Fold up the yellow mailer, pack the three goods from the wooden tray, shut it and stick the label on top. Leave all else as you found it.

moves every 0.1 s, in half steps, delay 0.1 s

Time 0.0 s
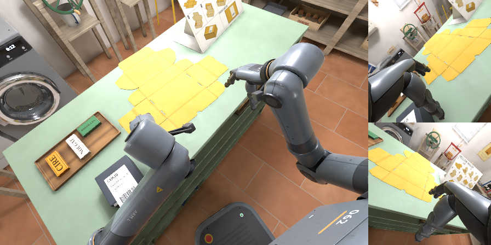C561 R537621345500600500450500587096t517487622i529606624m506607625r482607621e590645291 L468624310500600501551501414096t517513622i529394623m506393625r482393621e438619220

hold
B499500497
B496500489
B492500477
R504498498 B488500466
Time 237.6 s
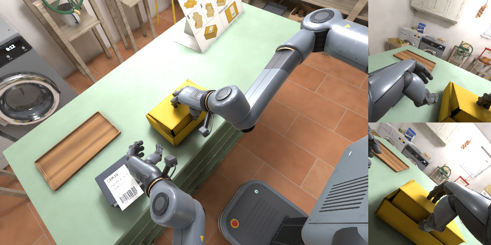C561 R490633339483597518425475562060t518509624i527584624m506585625r485578621e589589372 L463628304507557582600500492038t517481624i526426625m506426625r485425620e496603174

R509526491489498489500t500508500i500496501m500495500r500499500
R507528493493498493500t500508499i500495500m500494499
R504532496494500495500t500504500i500497500
R502530498m500496500
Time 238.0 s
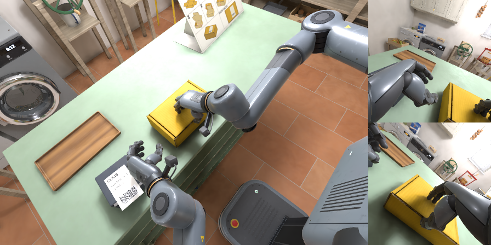C561 R492637336489599511424485563051t517516623i527584625m506583624r485578621e589590372 L463627304507557582600500492038t517481624i526426625m506426625r485425620e496603174

Ri500496500m500498500r500499500
Rt500502500i500497500
Rt500501500
Rt501500500m500498501
Ri500498500r500499500
R500516500 L498502500498500502500t500497500i500502500m500503500r500502500
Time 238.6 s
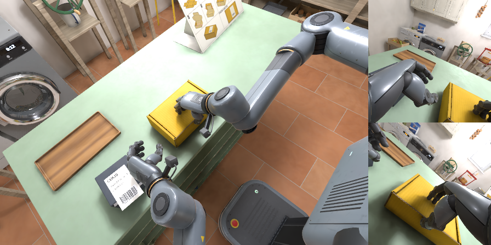C561 R492638336488599511424484563051t517514624i527583624m506582624r485577621e589591372 L463627304507557582600500492038t517481624i526426625m506426625r485425620e496603174

R500492500t500499500m500499501 L498500484495502514500t500495500i500504500m500505500r500504500
R500466504497498494500t500502500i500497501m500498501 L501500466489506525500t500495500i500504500m500505500
R502454518498486496500t500511499i499493500m500496500r500498499e519464514 L504500458489508531500t500496500i500504500r500504501
R509462533498474496500t501518497i499490499m500494499r500497499 L506498456489508533500t500495499r500503501
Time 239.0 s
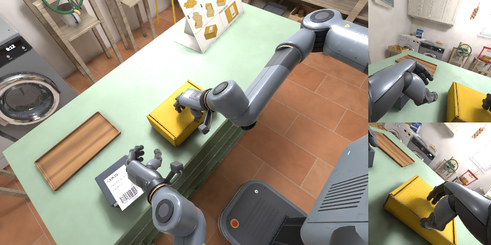C561 R492633337491599510422487561049t517515624i527581625m506580625r485576621e589590372 L463628299501562578599512488030t517476624i526430624m506431625r485429620e498600170

R512476545496468498500t501517497i499490499m500493499 L508498459487508533500t500499500r500501500
R511488551496466498500t499498501i500498500m500496500r500496500 L508500463487508531500i500501500r500501500e531478469
R509494551498464496500t499494502i500498501m500496501 L506502462489508531500e535484471
R507494549498464496500t499496501m500500501 L504502460489508531500r500501500
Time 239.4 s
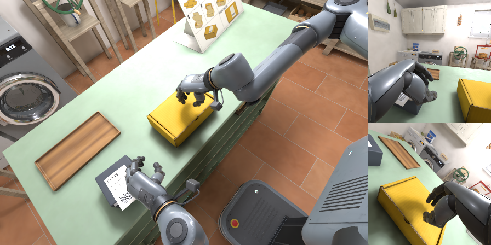C561 R494629347491599507409490540029t517527622i526572624m506573624r485572621e601583377 L464628290489568572592535481026t517474624i525432624m506432625r485431621e505595163

R509494547498464496500t501511498i499493499m500497499 L506502460489508531500
R511494547498464496500t500501500i500498500m500499500 L506502460489508531500
R509494549498464496500t500496501m500498500 L506502460487508531500
R509494549498464496500 L506502460487508531500
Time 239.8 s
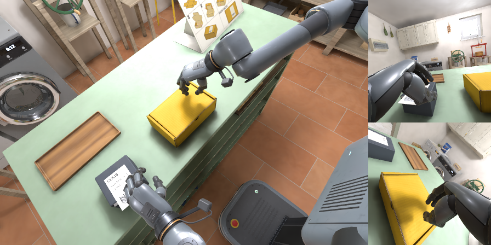C561 R497628358494600504401493514024t517529622i525568624m506571624r485571621e610577379 L465628280476571567579554471027t517475624i525432624m506432625r486432621e515595157

R509494549498464496500i500501500 L504502460489510531500e570522479
R509494549498464496500i500501500 L504500460489508531500e580532484
R509494547498464496500 L506500460489508531500e595550495
R510494545498466496500 L506502462491508529500e623586516
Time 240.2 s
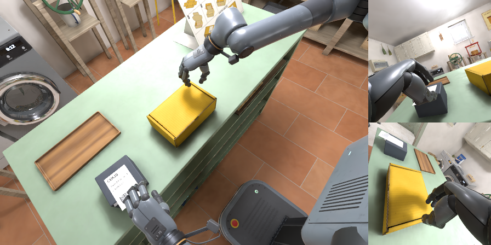C561 R498627368496600502401497486030t517524624i526570625m506570625r485571621e614572379 L466628271463569562562568461027t517475624i525432624m506432625r486432621e531599152

R508496537498472498500 L497510466490506523500e637622554
R505496529500478498500 L492514475492504517500e631632594
R504496524500480496500 L492514481495506514500e599602598
R504498524500480496500 L491512485497506514500
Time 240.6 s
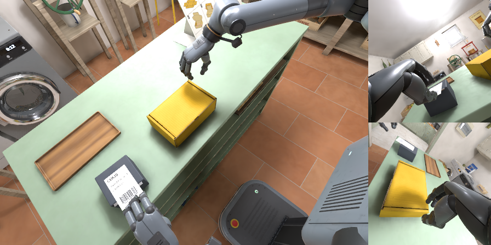C561 R500625376498600501406498466030t517524624i526570625m506570625r485571621e612572379 L465630264453566558548574454027t517475624i525432624m506432625r486432621e559622163

R505498535500476496500 L471534487497504512500
R508496543498470496500 L448556493
R505496531498478498500 L458546500500500502500
L482518500
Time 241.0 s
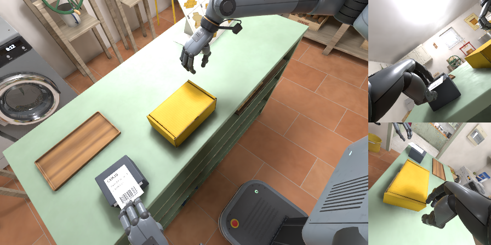C561 R502625384500600500414500449030t517524624i526570625m506570625r485570621e608574379 L457639262451564558542577451027t517475624i525432624m506432625r486432621e565635179

R502498500500498500500 L498502498
hold
hold
hold
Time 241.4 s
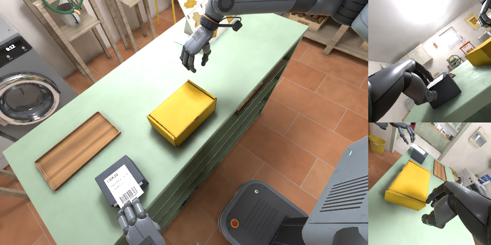C561 R502624384500600500415500447030t517524624i526570625m506570625r485570621e607574379 L456640262450564558542577451027t517475624i525432624m506432625r486432621e564637180

hold
hold
L502498498
hold
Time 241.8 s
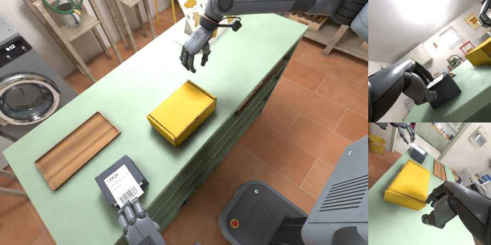C561 R502625384500600500415500447030t517524624i526570625m506570625r485570621e607574379 L456640262450564558542577451027t517475624i525432624m506432625r486432621e564637180

hold
R500500500 L489500513
L478500524
L475502530
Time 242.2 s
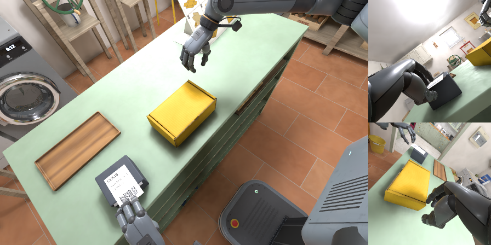C561 R502625384500600500415500447030t517524624i526570625m506570625r485570621e607574379 L454639264450564558542577451027t517475624i525432624m506432625r486432621e563637180

R500500500 L477502528
L486500517
hold
hold
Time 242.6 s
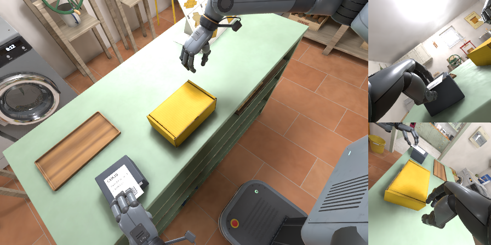C561 R502625384500600500415500447030t517524624i526570625m506570625r485570621e607574379 L450640268450564558542577451027t517475624i525432624m506432625r486432621e554638180

Lt500497500i500502500m500503500r500503500
Lt500494500i500504500m500505500r500505500
Li500504500m500505500r500505500
Lt500495500i500504500m500505500r500505500
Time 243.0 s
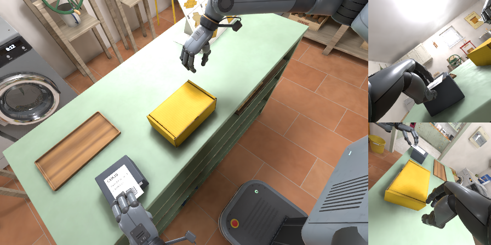C561 R502625384500600500415500447030t517524624i526570625m506570625r485570621e607574379 L451640268450564558542577451020t517471624i525434625m506435625r486435621e555638180

Lt500495500i500504500m500505500r500505500
Lt500495500i500504500m500505500r500505500
Lt500495500i500505500m500506500r500505500
Lt500495500i500505500m500506500r500505500
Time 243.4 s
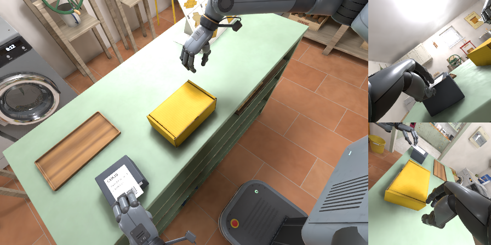C561 R502625384500600500415500447030t517524624i526570625m506570625r485570621e607574379 L451640268450564558542577451009t517465624i525439625m506441625r486441621e555638180

Lt500495500i500505500m500506500r500505500
Lt500493499i500505500m500501499r500505500
Lt500498499i500505500
Lt500495498i500502499m500505498r500501499
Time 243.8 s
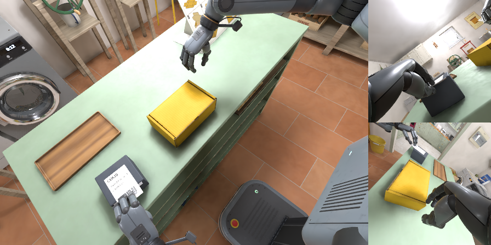C561 R502625384500600500415500447030t517524624i526570625m506570625r485570621e607574379 L451639268450564558542577451003t517463625i524444625m506443626r487446622e555638180

Lt501490497i500504498m500506499r500502499
Lt502484495i500505497m500506498r500502499
hold
Lt501487496i500506498m500507497
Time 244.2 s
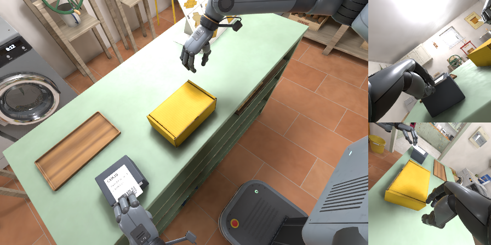C561 R502624384500600500415500447030t517524624i526570625m506570625r485570621e607574379 L451639268450564558541577451000t517461624i524445624m506444626r487447621e555638180

Lt501487496i499507498m500508497r500503499
hold
hold
L500494500e493496491
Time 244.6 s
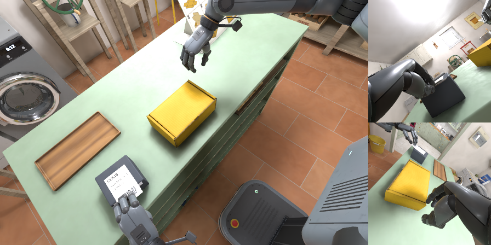C561 R502625384500600500415500447030t517524624i526570625m506570625r485570621e607574379 L451639268450564558541577451000t517460624i524445625m506444626r487447621e555638180

L500482498
L502476496
L505470494
L505462492
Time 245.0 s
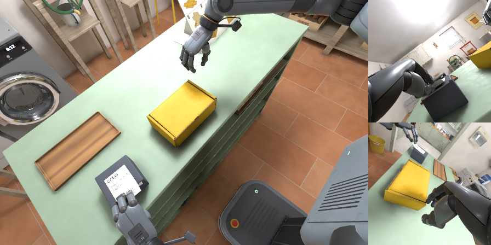C561 R502625384500600500415500447030t517524624i526570625m506570625r485570621e607574379 L451635268450564558542577451000t516458623i524446625m506446625r487449620e553636177

L503456494
L500446498
L500434498e441418432
L502426500e445422446
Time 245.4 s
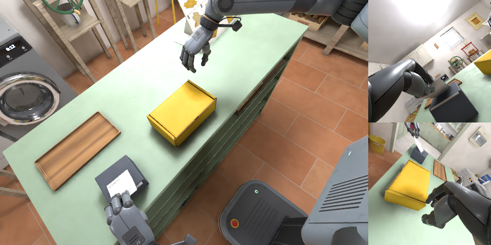C561 R502625384500600500415500447030t517524624i526570625m506570625r485570621e607574379 L451624267450564558542577451000t516458623i524446625m506446625r487449620e545627166

L504428502t502490496i499507497e472470483
L502454502e491504505
Le498506504
hold
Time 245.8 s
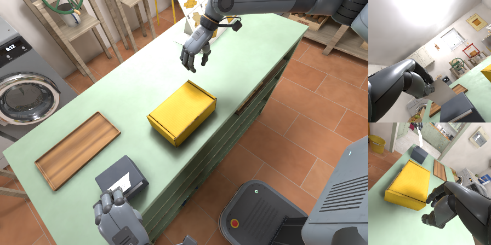C561 R502625384500600500415500447030t517524624i526570625m506570625r485570621e607574379 L452612267450564558542577451000t516458623i524446624m506446625r487449620e538618160

hold
L503484530509508511500e491532527
L507466567518514520500e479560552
L504462585526508519500e469570569
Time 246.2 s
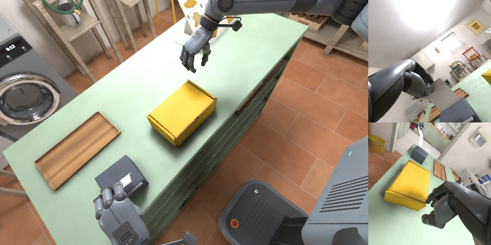C561 R502624384500600500415500447030t517524624i526570625m506570625r485570621e607574379 L452610272449559563535581453000t516458623i524446624m506446625r487450620e537621162

L499466590531502513500e463562573
L498476578525498507500e431500525
L500484560518496502500e416460494
L501492550514494499500e435480510
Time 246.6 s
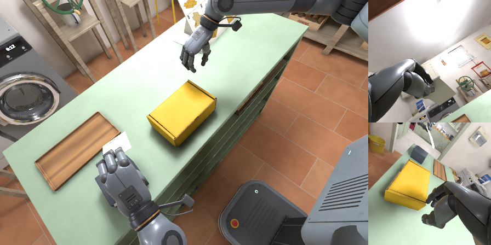C561 R502625384500600500415500447030t517524624i526570625m506570625r485570621e607574379 L452603290446541573528591469000t516458623i524446624m506446625r487450620e527629173

L503490555516494498500e452508537
L508494577515492493500e448522561
L516498598513490489500e445530585
L526506605505490488500e452532596
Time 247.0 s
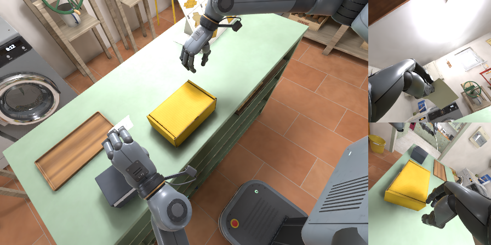C561 R502625384500600500415500447030t517524624i526570625m506570625r485570621e607574379 L453601305444534575533593482000t516458623i524446624m506446625r487450620e513629180

L538510602499492488500e464530599
L551514596493494487500e476526598
L559516588487496487500e484522595
L566518583483498490500e493518592
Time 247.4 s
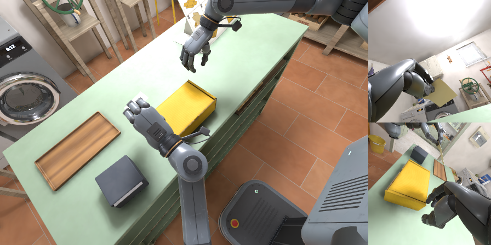C561 R502625384500600500415500447030t517524624i526570625m506570625r485570621e607574379 L462604327443541571543589483000t516458623i524446624m506446625r487450620e505636202

L570520579481498492500e499514588
L577522570477500494500e506510585
L584526563472500497500e512508582
L589528553470500501500e516506578
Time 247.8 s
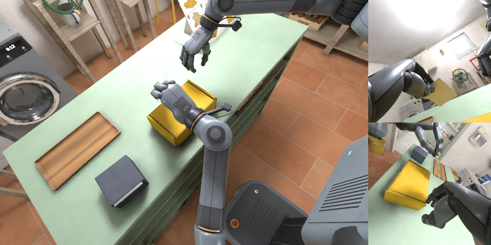C561 R502625384500600500415500447030t517524624i526570625m506570625r485570621e607574379 L478609343445555562548582470000t516458623i524446624m506446625r487450620e505639222

L584526543470500503500e519504568
L550514523482500502500
L515504508494500499500
hold
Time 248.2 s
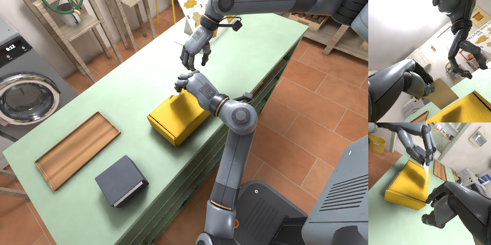C561 R502625384500600500415500447030t517524624i526570625m506570625r485570621e607574379 L492614351443564552546577456000t516458623i524446624m506446625r487450620e509640235

Lt502491497m500506496
hold
hold
L500510500
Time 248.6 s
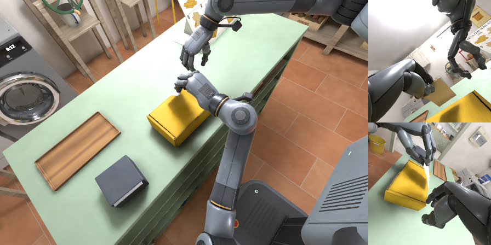C561 R502625384500600500415500447030t517524624i526570625m506570625r485570621e607574379 L492614350444564552547577456000t517458623i524446624m506446625r487450620e509640236

L500526498
R482504476500496500500 L503534494
R456510441500488500500e456500496 L507536493
R438512417502482500500 L511534489
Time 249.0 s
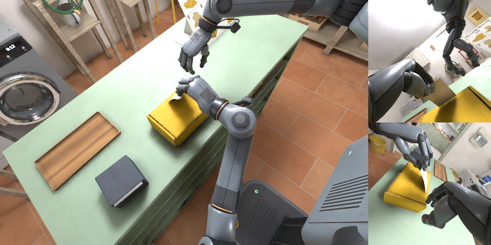C561 R499625380500600499416500445030t517524624i526570625m506570625r485570621e606575378 L493619350444564552547577456000t517458623i524446624m506446624r487450620e510641234

R433514411502480500500 L514530483
R440520420500482500500 L516530481
R454528435500486502500 L516528485
R472534459500490502500 L511522493
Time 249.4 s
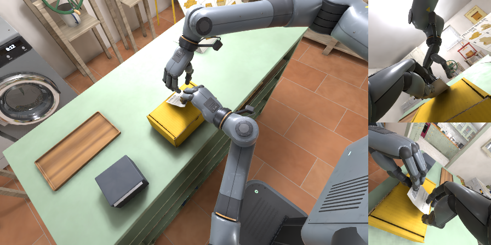C561 R485629362501600500425501434030t517524624i526570625m506570625r485570621e591577375 L496626346444564552547577456000t517458623i524446624m506446624r487450620e512643229

R492538483 L506508499
R500534496e500510498 L502502500
R502526500e500504500 Le492496499
R502520502
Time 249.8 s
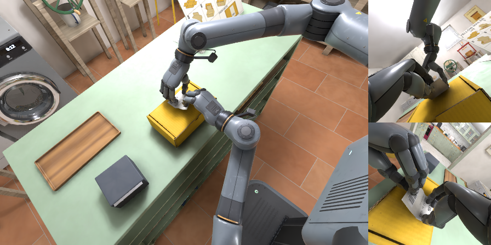C561 R483636358500600500427500432029t517523624i526569625m506569624r485570621e587580373 L497628346444564552547577456000t517459623i524446624m506446624r487450620e513643227

R502520502
hold
hold
Rt500501500i500502500m500502501 Lt501493498i500505498m500504498
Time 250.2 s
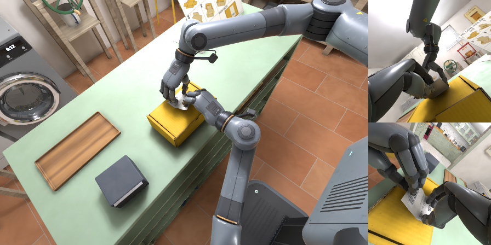C561 R483636358499600500427500432030t517523623i526569624m506569624r485570621e587580373 L497628346444564552547577456000t517459623i524446624m506446624r487450620e512643227

Lt500498499i500501499m500501499
Lt500501500i500499500m500499500r500499500
R502520502i500502501m500502502 Lt500501500i500498500m500498500r500498500
Lt500502500i500498500m500498500r500497500
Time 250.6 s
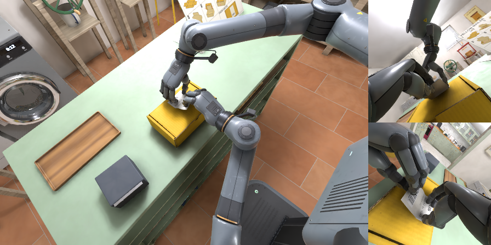C561 R483636358499600501427500432030t517523623i526569624m506569624r485570621e587580373 L497628346444564552547577456000t516460623i524445624m506446624r487449620e512643227

Rm500503502 Lt500502500i500497500m500497500r500497500
Lt500506499i501494500m500494500r499492500
Lt501513499i501488500m500489500r499486501
Lt501520499i501484501m500485500r498482501
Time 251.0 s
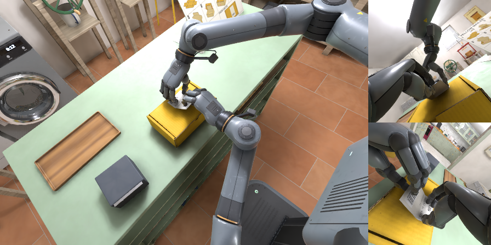C561 R483636358499600500427499432029t517523623i526569625m506569624r485570621e587580373 L497628346444564552547577456009t516466624i525441624m506441624r487443620e512643227

Ri500503500m500504502 Lt501524498i502483501m500488500
Lt501520498i501489500m500488500r499490500
Ri500503501 Lt500515498r499493500
Rt499502501m500505503 Lt500509498i500499500
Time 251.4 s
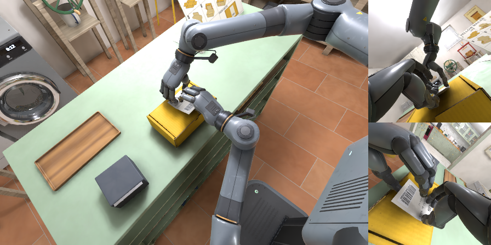C561 R483636358499600500427499432030t517523624i526570624m506569624r485570621e587580373 L496629346443564552547577456049t518489622i526423625m506425624r485426621e512642227

Ri500502501 Lt499505499
Rt499502500 Lt499500500
Rm500505502 Lt499492502
Ri500501500 Lt499491502
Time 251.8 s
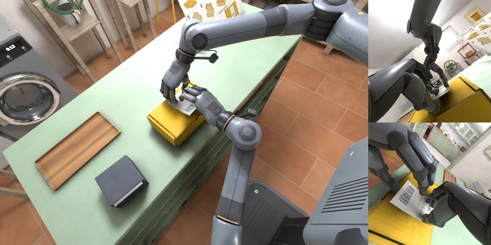C561 R483636358499600501427499432030t517524624i526571625m506569625r485570621e587580373 L498628346443564552547577456055t517493622i526422625m506422624r485422621e512643227

Lt500493501
Rm500506502 L496504502t500496501
L498512500
L500520498
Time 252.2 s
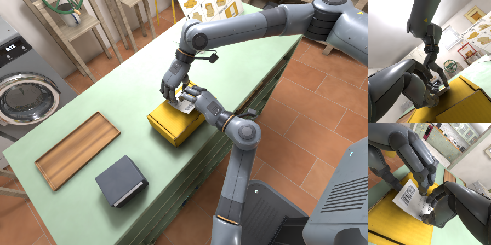C561 R483636358499600500427499432030t517524624i526571625m506569625r485570621e587580373 L497628346444564552547577456047t517485624i526422625m506422624r485422621e512643227

Rt499501499i500500499 L507518493
L511512487
Rm500506502 L516506485
Ri500499500 L518502484
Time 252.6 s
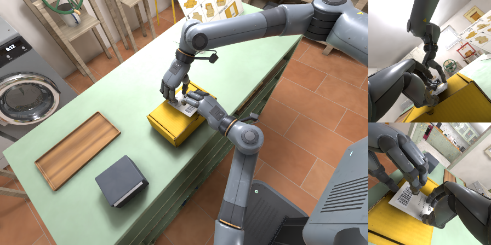C561 R483636358499600500427499432030t517524623i526571624m506569624r485570621e587580373 L500631343444564552547577456046t517485624i526422625m506422624r485422621e513643224

Rt500501500i500501501m500503502 L520502482
Rt500505499i500499500m500500501 L518502484
Rt501509499i500497500m500498500 L509500491
Ri500496500
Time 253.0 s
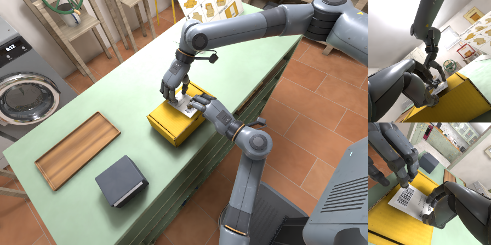C561 R483636358498600500427499432028t517525623i526570624m506569624r485570621e587580373 L504631339444564552547577456046t517484624i526422625m506422624r485422621e515644221

hold
Rt500501500i500498500
Rt500497501m500502501 L498502504
Rt500496501i500499500
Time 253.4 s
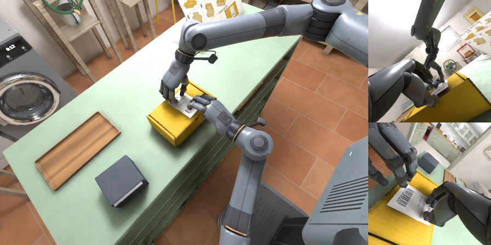C561 R482636358498600500427499432019t518532622i525568624m506567624r485570621e587581373 L504631339444564552547577456046t517484624i526422625m506422624r485422621e515644221

Rt499495501i500501500 L497502506
Rt499494501 L497504506
Rm500503501
hold
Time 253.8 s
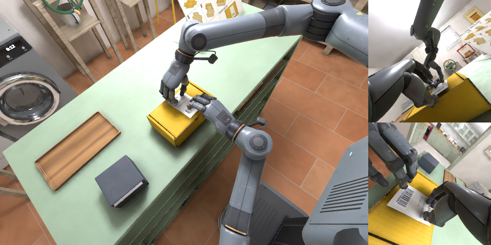C561 R482636358499600500427499432020t517531622i525568624m506567623r485570621e587581373 L504631339444564552547577456046t517484624i526422625m506422624r485422621e515644221

Rt499494501
hold
Ri500501501 L485494488
Rt500494501 L458478458e475486451
